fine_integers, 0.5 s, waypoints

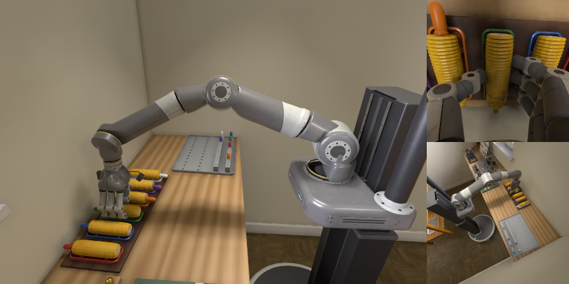R 785 17 54, 0 5 -100, 8 100 5, 38, tips 0 -32 176, 30 30 178, 0 30 178, -30 30 178. Base. Camera 413 692 660, 4 -90 -43, -100 -4 1
78546,1698,5438,-1186,-31365,-844,3844,0,-3157,17581,3034,2983,17798,0,3017,17788,-3034,3021,17814,0,0,0

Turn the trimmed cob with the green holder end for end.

78558,1702,5021,-1181,-31380,-846,4910,0,-3764,17624,3034,3545,17827,0,3480,17808,-3034,3483,17832,-1,0,4
